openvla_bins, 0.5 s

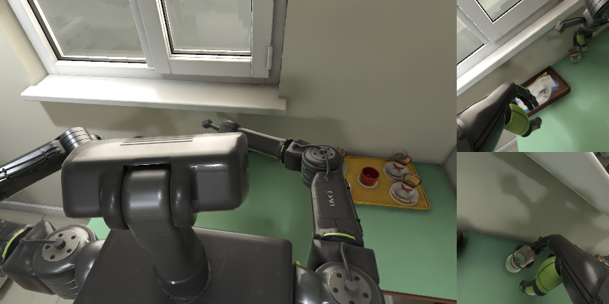R 50 6 1043, 0 67 74, 57 -61 55, 67, tips 15 6 124, 24 88 125, 7 88 125, -10 40 66, -22 40 59. L -288 42 874, 17 69 70, -23 72 -66, 21, tips 15 -29 124, 23 -65 126, 7 -65 125, -10 -40 66, -21 -39 60. Base. Camera 819, -5 -70 -71

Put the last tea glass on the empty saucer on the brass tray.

112 121 137 128 128 128 178 128 128 128 128 128 128 128 128 128 128 128 128 128 128 128 128 128 128 128 128 128 55 128 128 128 128 128 128 128 128 128 128 128 128 128 128 128 128 128 128
